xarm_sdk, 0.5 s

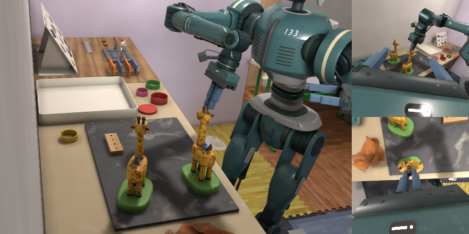R 440 43 289, 30 -6 -95, -21 -98 0, 10. L 299 296 403, 56 -83 -7, -83 -54 -13, 110. Base. Camera 1291 849 845, -59 -66 -46, -78 63 9
right.set_servo_cartesian([440.2, 43.3, 289.5, -179.9, -18.0, -12.0])
right.set_gripper_position(79)
left.set_servo_cartesian([299.4, 296.1, 402.8, -118.8, -81.7, -117.7])
left.set_gripper_position(850)
base.move(0.0, 0.0, 0.0)

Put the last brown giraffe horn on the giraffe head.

right.set_servo_cartesian([440.2, 43.3, 275.8, -179.9, -18.0, -12.0])
right.set_gripper_position(1)
base.move(-0.1, -0.1, 0.0)
